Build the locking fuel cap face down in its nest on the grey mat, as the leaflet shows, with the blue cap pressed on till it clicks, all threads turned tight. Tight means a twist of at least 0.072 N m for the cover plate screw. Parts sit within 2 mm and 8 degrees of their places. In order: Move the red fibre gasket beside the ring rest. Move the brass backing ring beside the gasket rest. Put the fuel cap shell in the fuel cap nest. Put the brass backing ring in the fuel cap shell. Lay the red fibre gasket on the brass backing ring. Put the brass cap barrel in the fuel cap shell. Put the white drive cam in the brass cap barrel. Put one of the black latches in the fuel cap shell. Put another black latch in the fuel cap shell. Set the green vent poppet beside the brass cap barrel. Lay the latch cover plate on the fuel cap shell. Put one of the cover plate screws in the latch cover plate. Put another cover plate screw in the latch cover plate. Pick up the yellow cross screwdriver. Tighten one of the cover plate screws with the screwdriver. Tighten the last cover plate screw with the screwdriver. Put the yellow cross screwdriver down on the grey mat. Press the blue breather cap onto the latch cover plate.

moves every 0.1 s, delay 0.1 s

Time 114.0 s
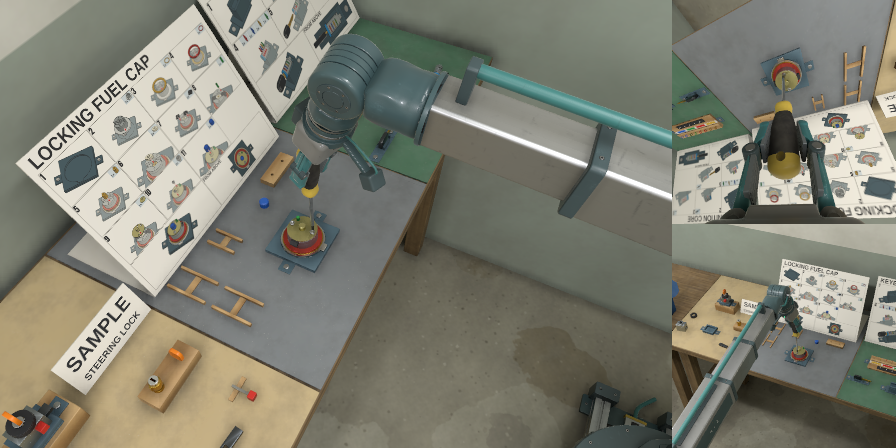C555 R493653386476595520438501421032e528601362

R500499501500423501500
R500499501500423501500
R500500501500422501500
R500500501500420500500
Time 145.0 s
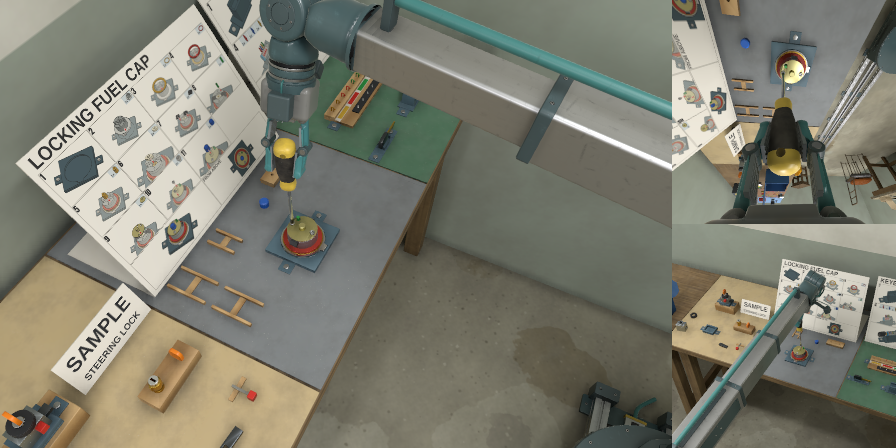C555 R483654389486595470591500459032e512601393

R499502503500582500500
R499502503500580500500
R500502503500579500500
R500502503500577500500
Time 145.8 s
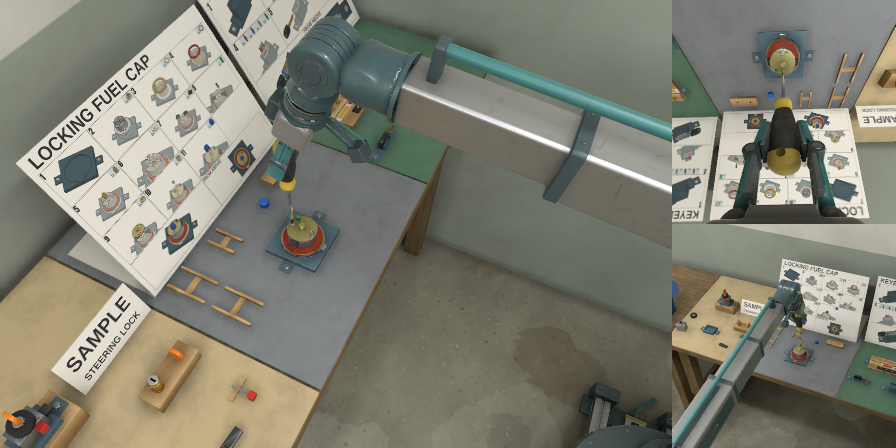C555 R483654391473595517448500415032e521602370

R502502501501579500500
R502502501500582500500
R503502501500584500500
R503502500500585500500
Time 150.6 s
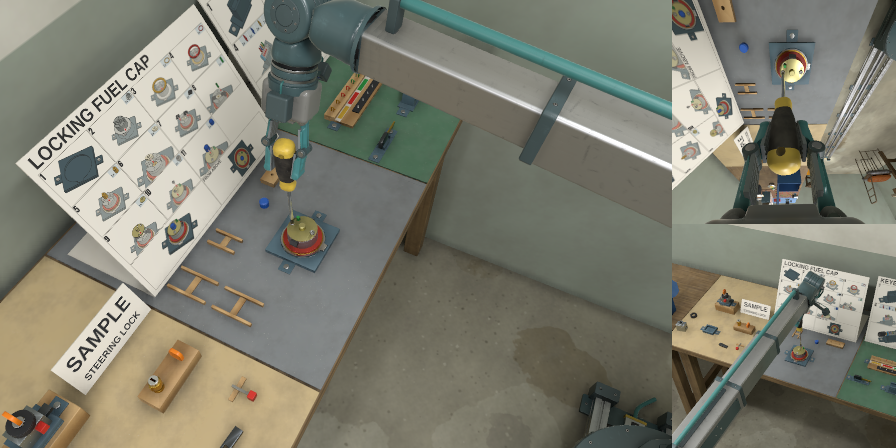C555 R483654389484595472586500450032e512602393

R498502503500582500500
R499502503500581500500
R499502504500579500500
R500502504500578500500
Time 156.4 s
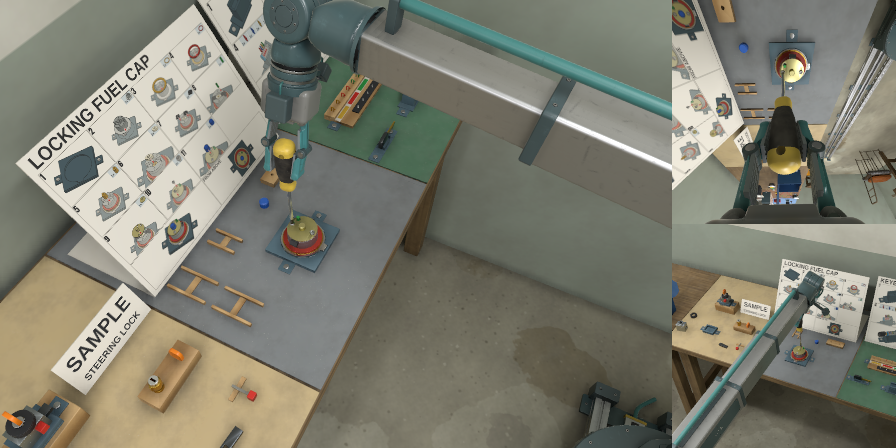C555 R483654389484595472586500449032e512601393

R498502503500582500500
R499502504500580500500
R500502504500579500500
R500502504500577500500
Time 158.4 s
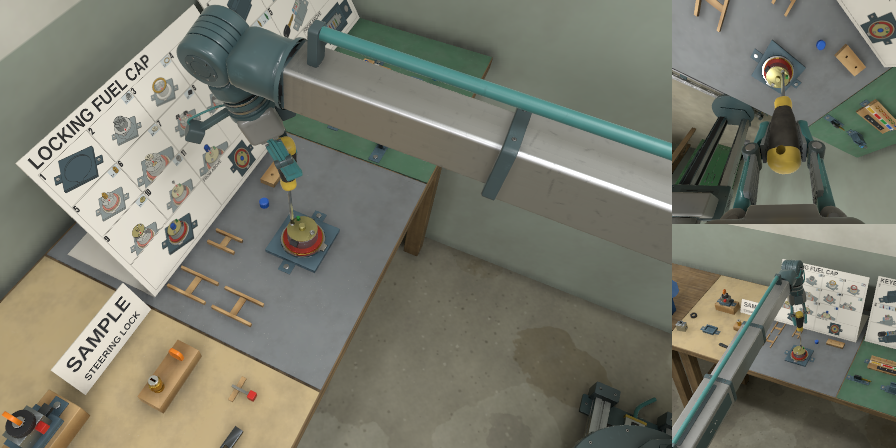C555 R485653391531595507476501597032e490601377

R498498502501429500500
R497499502501420500500
R498499502501418500500
R497499501501417500500
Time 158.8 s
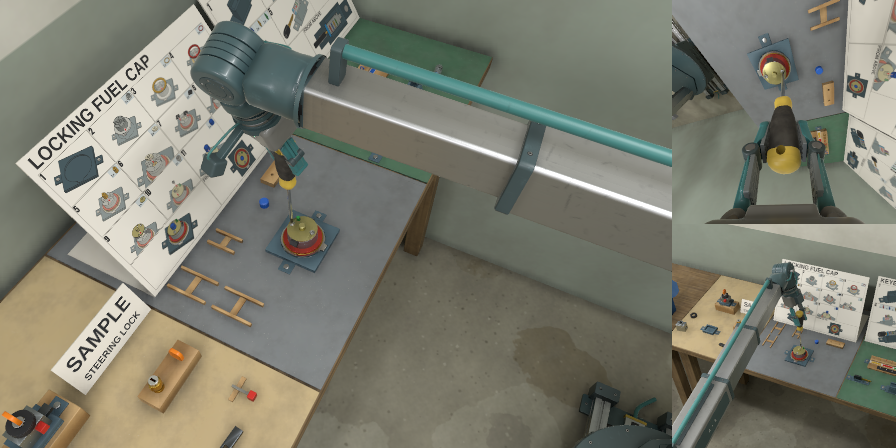C555 R484653392518595526418500557032e495600368

R497499500501416500500
R496499500501417500500
R497499499501419500500
R497499498501421500500
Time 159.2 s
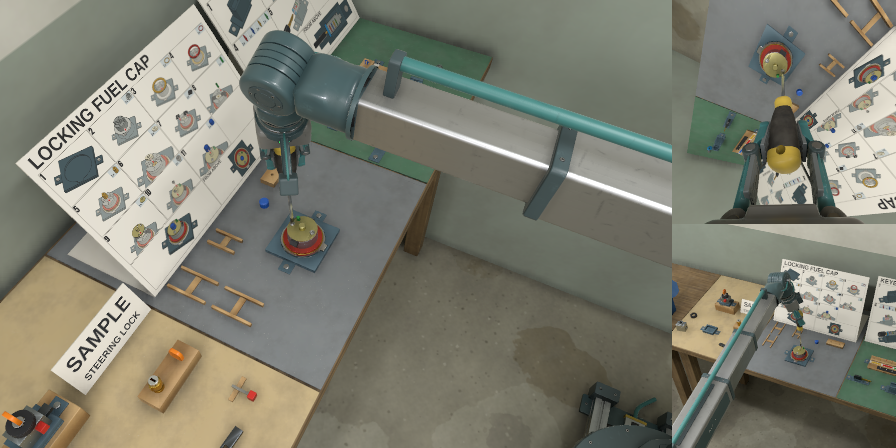C555 R483653392491595531404500472032e509600364

R498499498500423500500
R498499497500423500500
R499499498500424500500
R499500497500423501500
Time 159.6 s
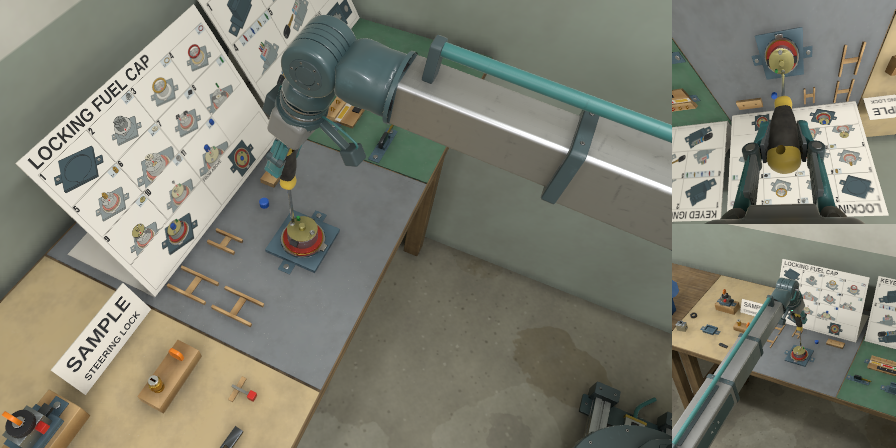C555 R483653391472595514456500410032e520600370

R500500497500423501500
R500500496500422501500
R501499497500420501500
R502499497500418500500
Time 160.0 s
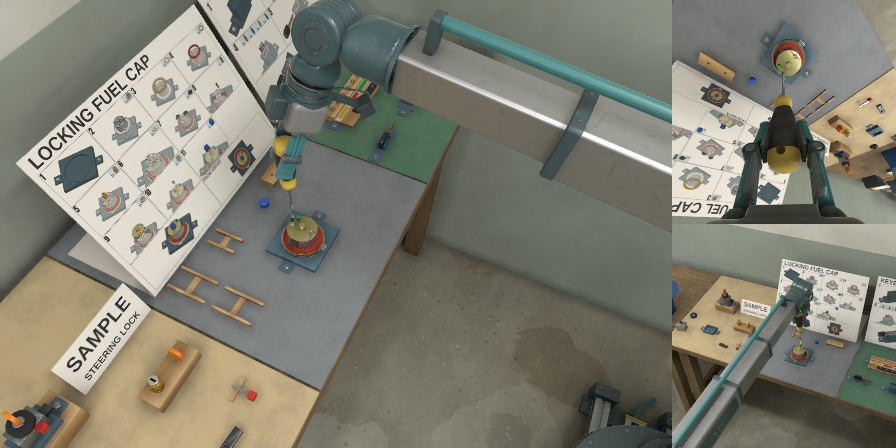C555 R483653390470595489536500407032e522600382

R503499498500417500500
R503500499500416500500
R503500499499416500500
R504500500499416500500
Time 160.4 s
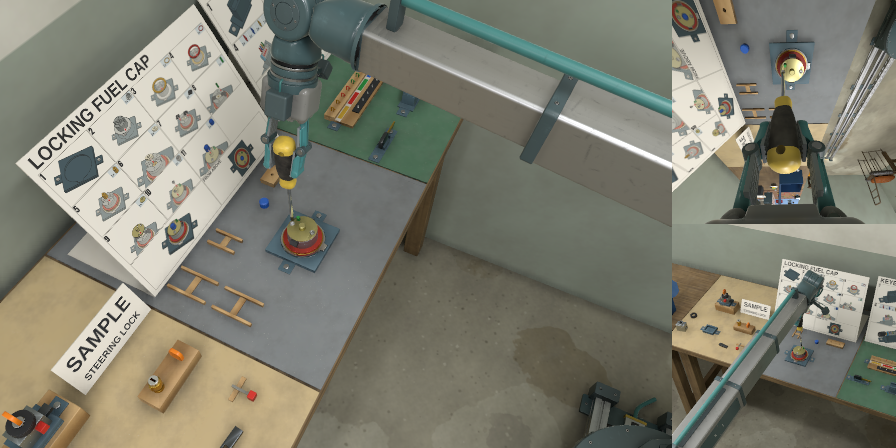C555 R483653389490595470595500469032e512600392

R503499500499432500500
R502499500499456500500
R501499500
hold
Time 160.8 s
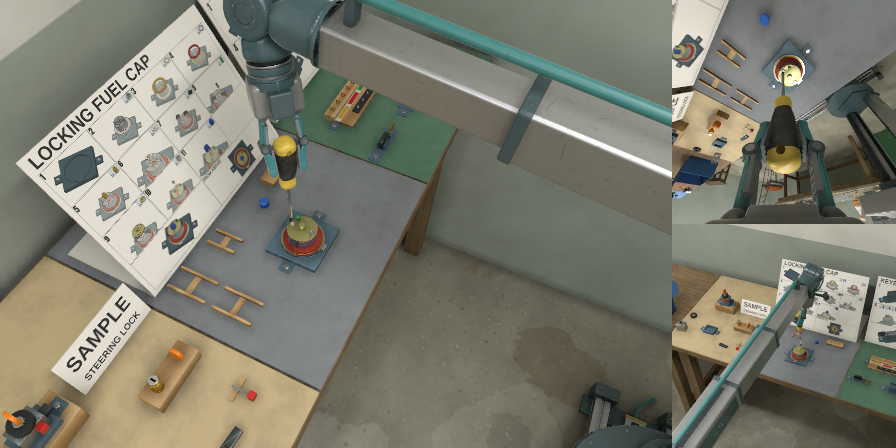C555 R484653389511595470593500536032e500600394

hold
R500500500
hold
R500502500
R500506500
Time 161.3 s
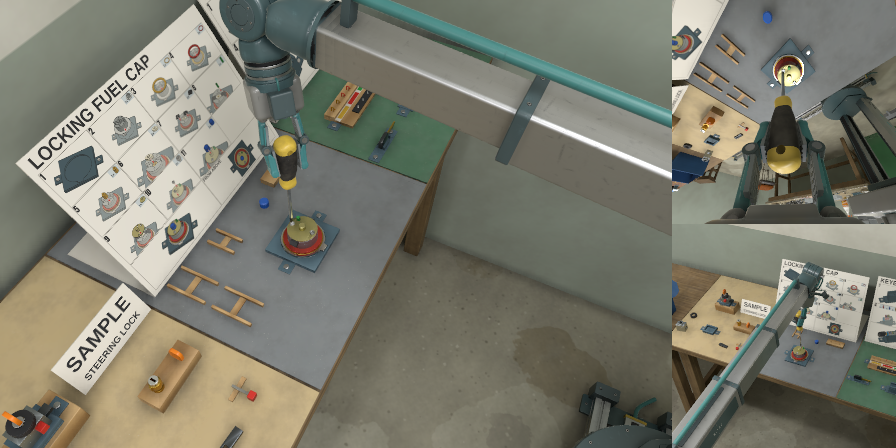C555 R484653389512595470592500539032e499600394

R500507499501516500500
R498505499501540500500
R497503499501562500500
R496502500500576500500
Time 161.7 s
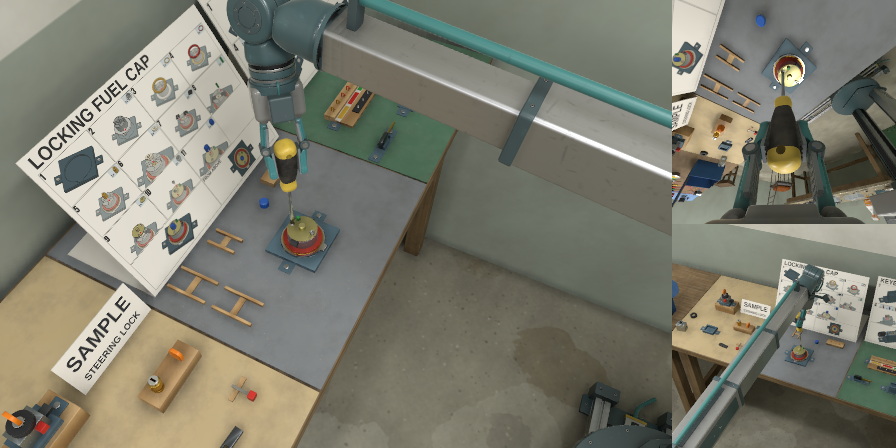C555 R484654389506595469598500519032e501601394

R496502502500581500500
R496502503500584500500
R497502503500583500500
R497502504500583500500
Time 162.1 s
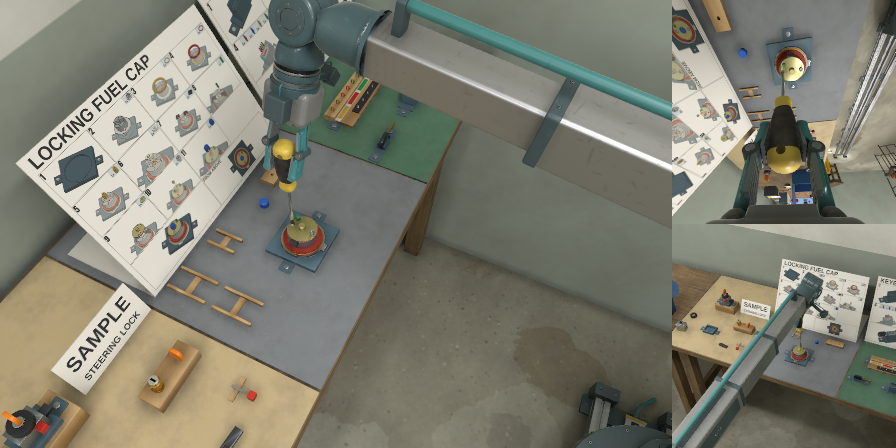C555 R483654389481595475579500439032e514602392

R498502504500581500500
R499502505500579501500
R500502505500578501500
R501502505500577500500
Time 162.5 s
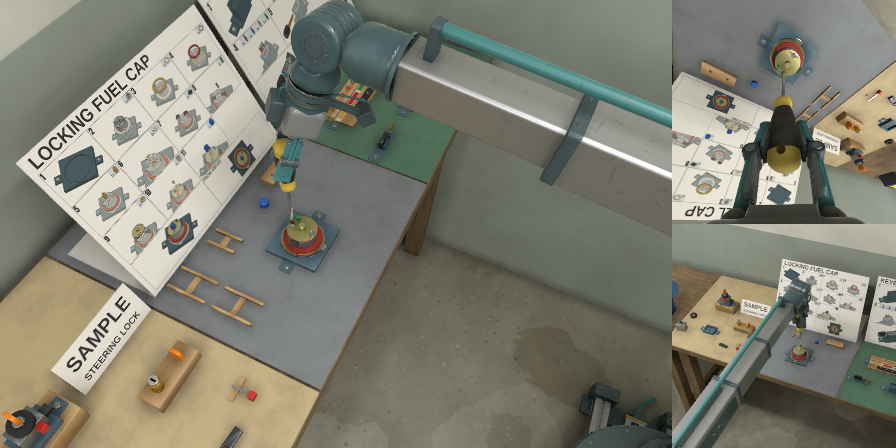C555 R482654390468595498505500400032e522602381

R501502504500577500500
R502502504500577500500
R503502503500577500500
R504502503500579500500
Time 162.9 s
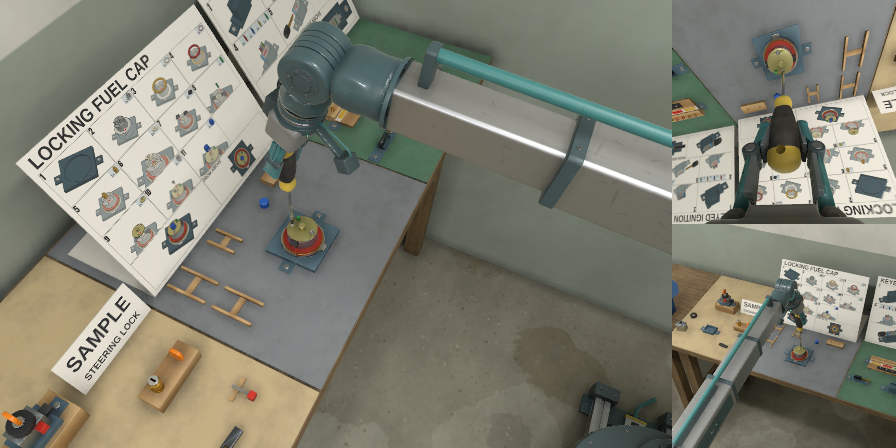C555 R483654391477595522430500428032e519602369

R504502502500581500500
R504502501500583500500
R504502500501584500500
R504502499500585500500
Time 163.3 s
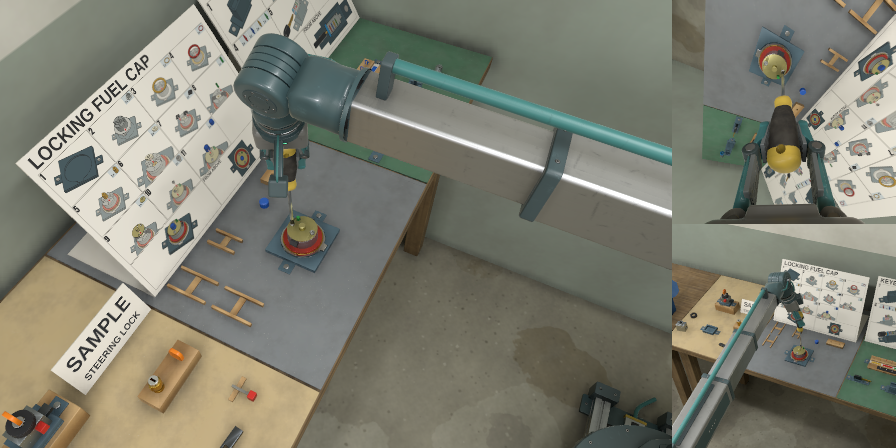C555 R484654392502595531400500506032e508602364

R504502498500585499500
R503502497500585499500
R502502496500582499500
R502499497501562499500
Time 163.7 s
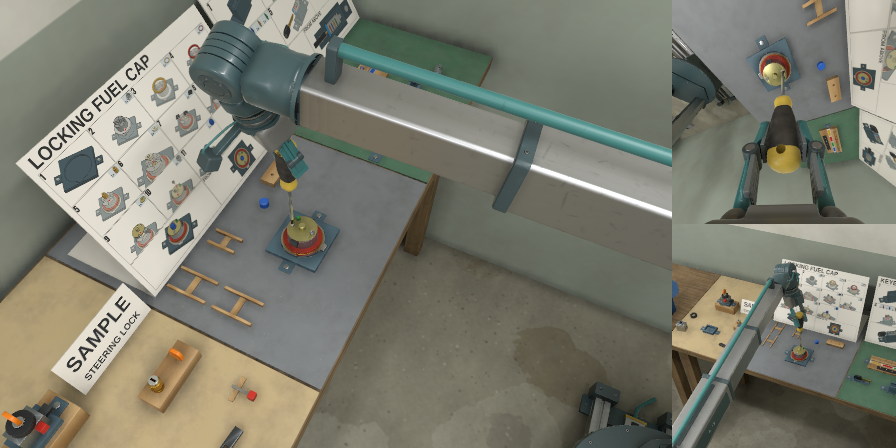C555 R485654391526595518442500582032e494601370

R501495498500535499500
R500495500500494500500
R500495502500459500500
R499497502500434500500
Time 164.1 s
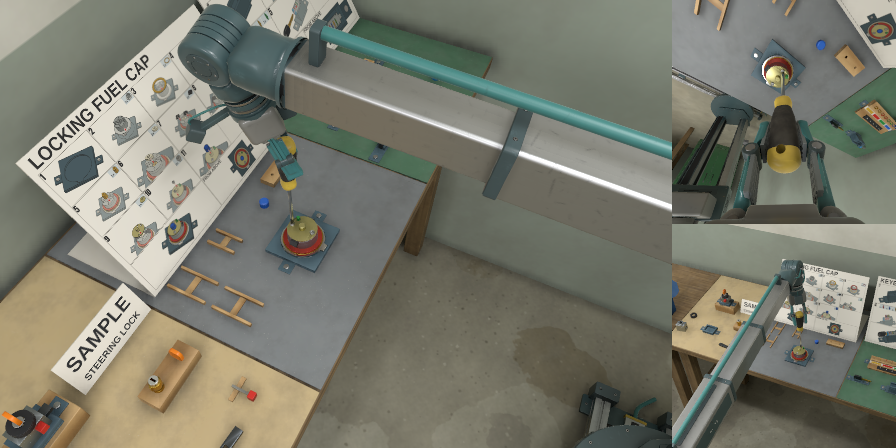C555 R485653391531595509471500596032e490601377

R498499503501423500500
R497499503501419500500
R496499502501417500500
R495499501501416500500
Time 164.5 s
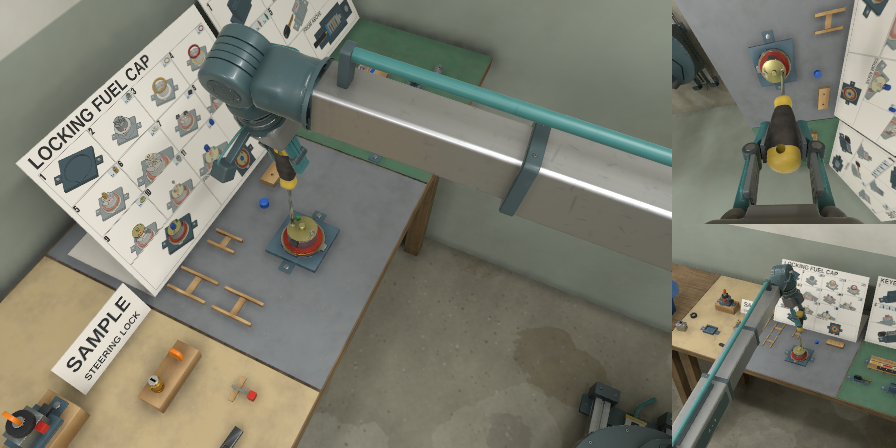C555 R484653392515595528411500546032e498600367

R495499500501416500500
R496499499501418500500
R497499498501421500500
R497499498500422500500
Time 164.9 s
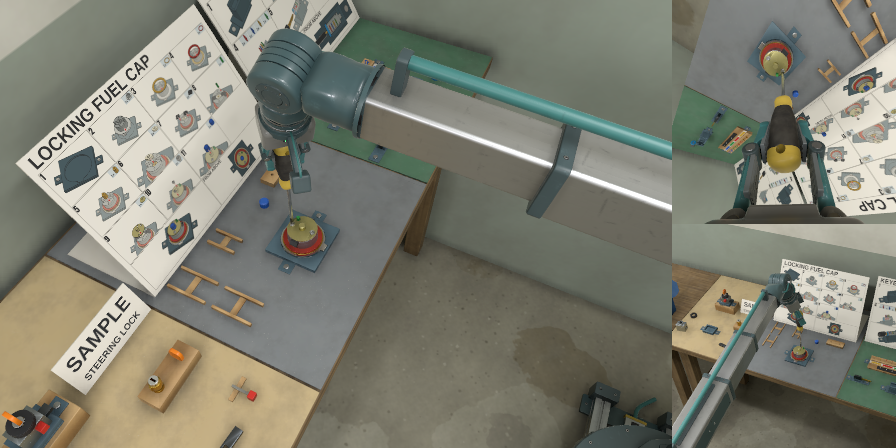C555 R483653392487595529408500460032e511601365

R497499497500423500500
R498499497500423501500
R499500496500424501500
R500500496500423501500
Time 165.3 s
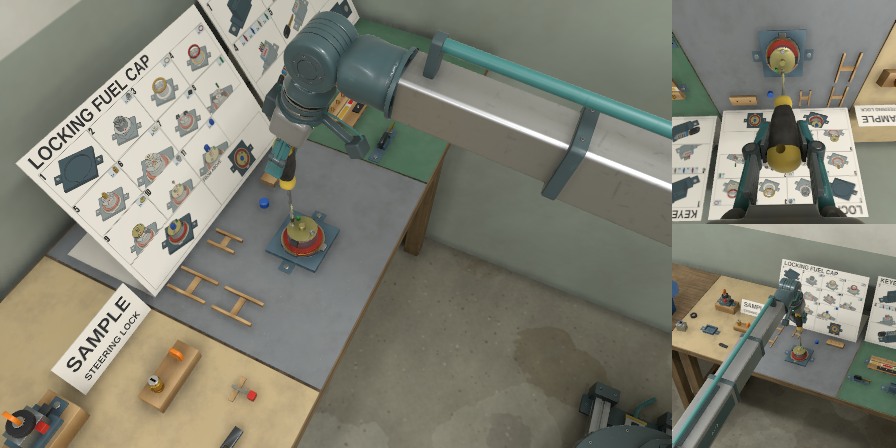C555 R482653391470595510467500406032e521600372

R500500496500421501500
R501499496500418501500
R502499497500417501500
R503499497500416500500
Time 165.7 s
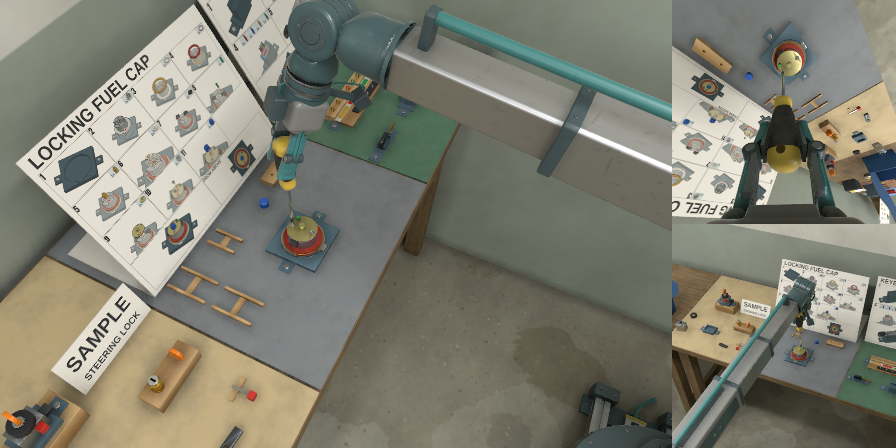C555 R482653389472595484549500413032e521601384

R504500498500416500500
R504500498499416500500
R504500499499416500500
R504499500499425500500
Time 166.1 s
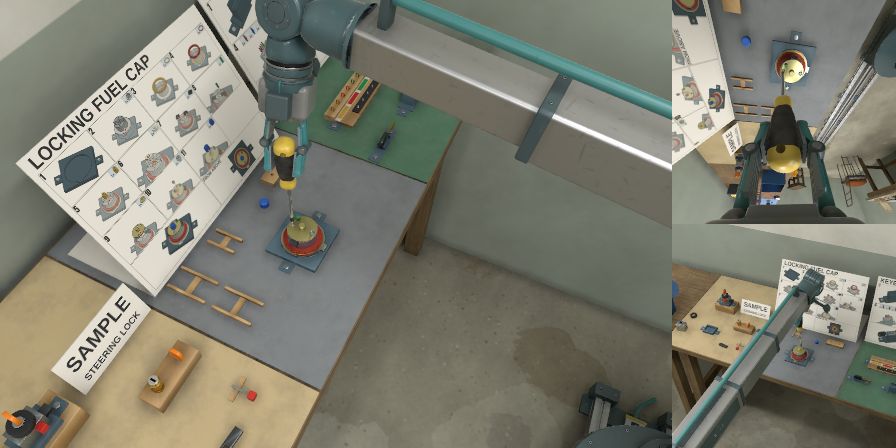C555 R484653389495595469599500484032e510600393

R503499501499448500500
hold
hold
hold
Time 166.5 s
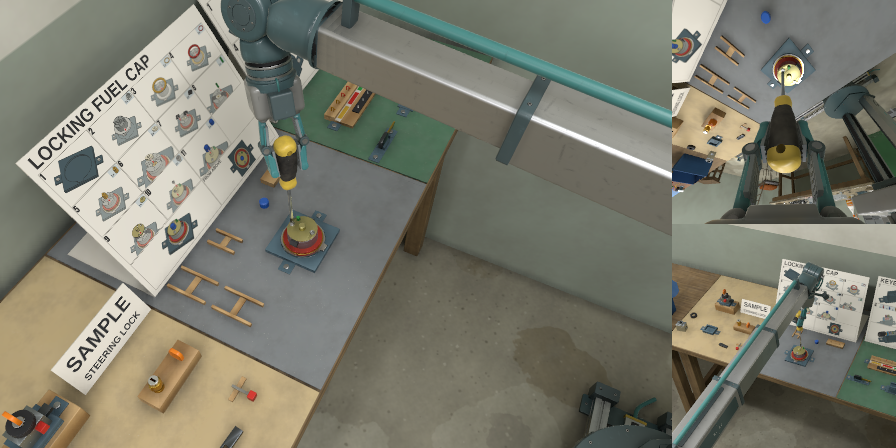C555 R484653389512595470592500538032e499600394

hold
hold
R500503500501500500500
R500506500501504500500
R499506499501523500500
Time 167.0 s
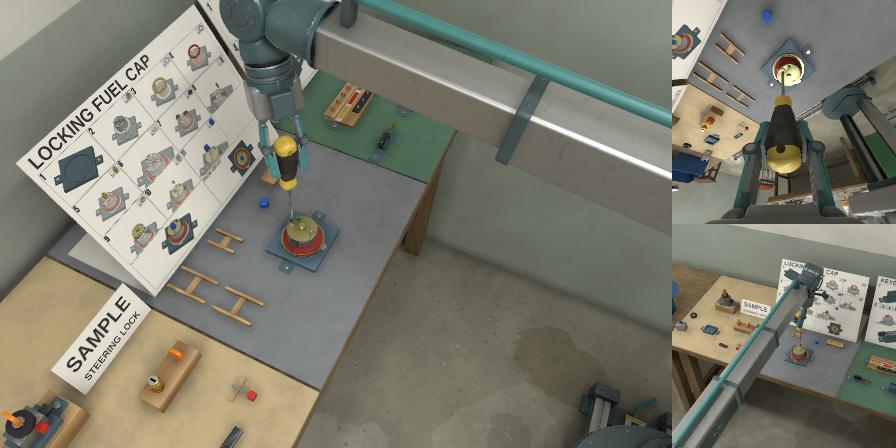C555 R484653389513595470592500539032e499600394

R498504499500545500500
R496502500500563500500
R496502501500571500500
R496502501500575500500
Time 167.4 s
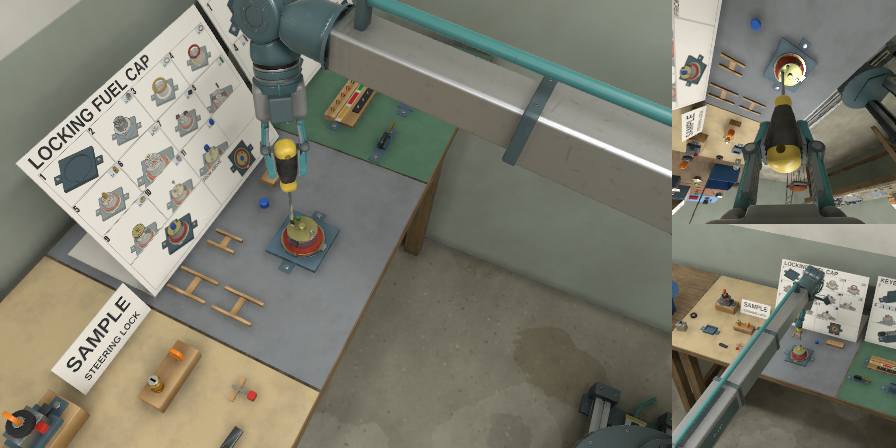C555 R484654389502595468600500505032e504602394

R496502502500576500500
R496502503500577500500
R497502504500577500500
R498502504500577500500
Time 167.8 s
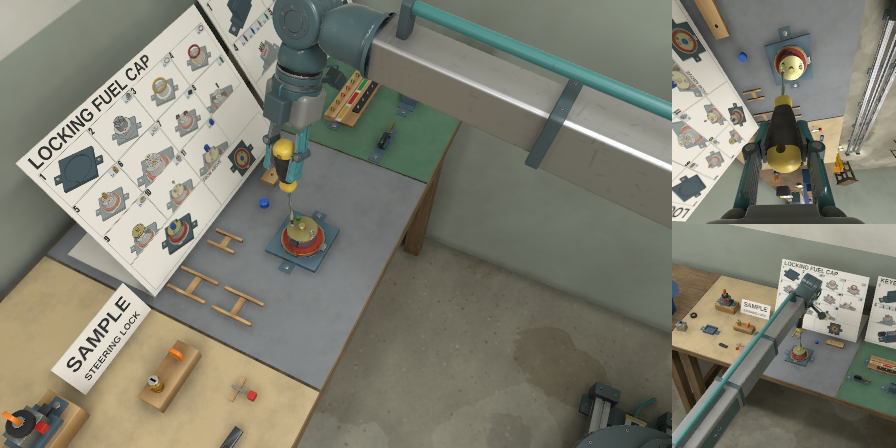C555 R483654389478595477573500432032e516602389

R499502505500577500500
R500502505500577500500
R500502505500577500500
R501502505500577500500
